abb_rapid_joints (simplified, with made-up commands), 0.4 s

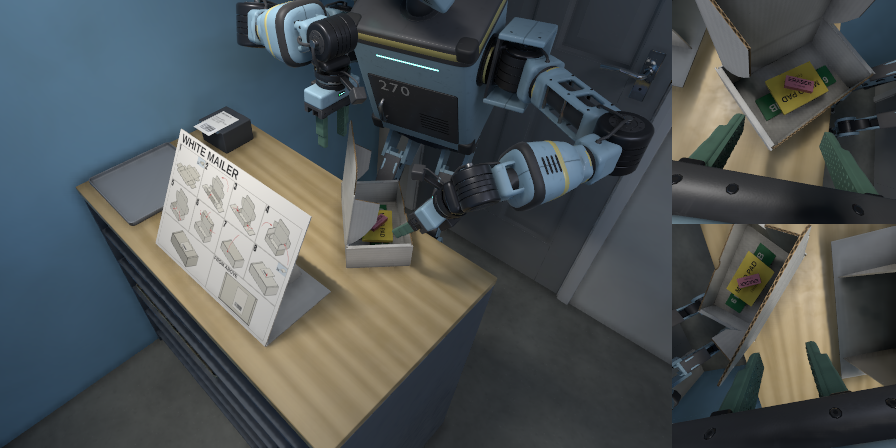R joints 135 11 -84 80 106 -103 -7, 497 -10 285, 0 -2 -100, 98 -19 1, 47. L joints 118 53 -94 96 -56 71 -66, 500 192 137, -15 -58 -80, -98 22 3, 83. Torso joints 405. Base. Camera 1184 434 836, -60 -38 -71, -53 85 -2
T_ROB_R: MoveAbsJ [134.7,10.5,-83.7,80.5,105.6,-102.9,-6.5], v10, fine, tool0;
T_ROB_R: g_MoveTo 47.4;
T_ROB_L: MoveAbsJ [118.4,53.1,-94.1,96.4,-55.7,70.9,-65.6], v10, fine, tool0;
T_ROB_L: g_MoveTo 83.0;
Set_torso [404.6];
Set_base [0.0,0.0,0.0];

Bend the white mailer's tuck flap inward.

T_ROB_R: MoveAbsJ [139.4,13.1,-85.0,89.2,111.4,-101.0,25.8], v150, fine, tool0;
T_ROB_R: g_MoveTo 42.4;
T_ROB_L: MoveAbsJ [119.5,38.5,-91.7,72.4,-49.5,84.1,-75.0], v300, fine, tool0;
T_ROB_L: g_MoveTo 70.0;
Set_torso [403.7];
Set_base [-0.1,0.1,0.0];
